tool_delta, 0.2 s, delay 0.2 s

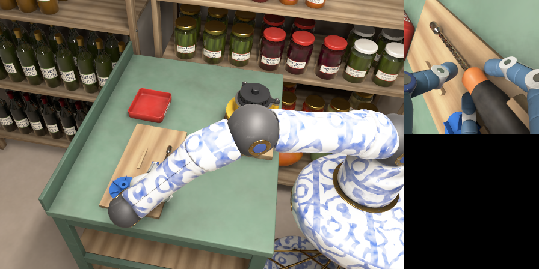R -103 847 601, 15 63 76, -14 77 -62, 37, tips 0 -26 146, 25 10 146, -25 10 146. Base. Camera 879, 2 73 68, 100 -3 0

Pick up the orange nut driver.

R501504504500500500488t500508500i494500501m506500501 B500500500
